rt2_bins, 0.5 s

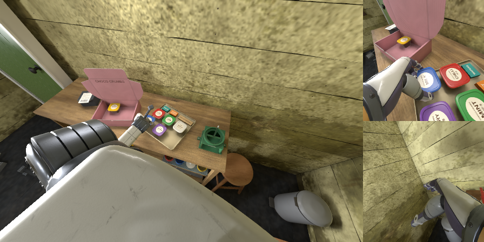R 327 -483 397, 87 32 -36, 44 -83 33, 96, tips 15 -12 123, 21 106 124, 4 106 125, -13 107 122, -28 104 102. L 372 516 76, 47 1 -88, 2 -100 0, 52, tips 15 -2 125, 15 -93 126, 6 -44 65, -10 -41 58, -21 -40 52. Base. Head 36 54. Camera 109 42 753, 47 34 -81, 58 -81 0

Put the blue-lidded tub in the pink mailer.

0 128 128 128 128 128 128 0 128 128 128 128 128 128 128 128 128 128 128 128 128 128 128 127 163 178 128 128 150 155 128 128 128 128 128 128 128 127 128 127 127 127 128 128 128 128 128 128 128 128
